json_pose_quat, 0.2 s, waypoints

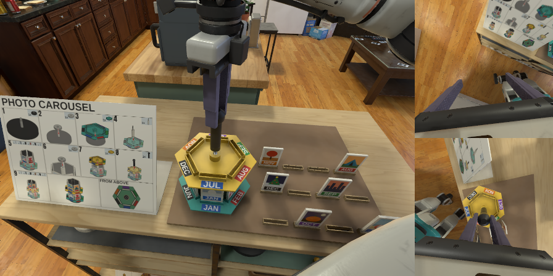R 442 -202 1088, 0 0 -100, 61 -80 0, 35. L 403 362 1175, 0 0 -100, 0 -100 0, 128. Base. Head -26 44. Camera 144 -36 1350, 65 -32 -69, -44 -90 0
{"right": {"position": [0.442, -0.202, 1.088], "rotation": [0.001, 0.948, 0.320, 0.002], "gripper": 0.035}, "left": {"position": [0.403, 0.362, 1.175], "rotation": [0.000, -1.000, 0.000, 0.000], "gripper": 0.128}, "base": [0.000, 0.000, 0.000], "head": [-0.454, 0.767]}

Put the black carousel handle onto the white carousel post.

{"right": {"position": [0.442, -0.203, 1.082], "rotation": [-0.002, 0.948, 0.320, 0.000], "gripper": 0.000}}
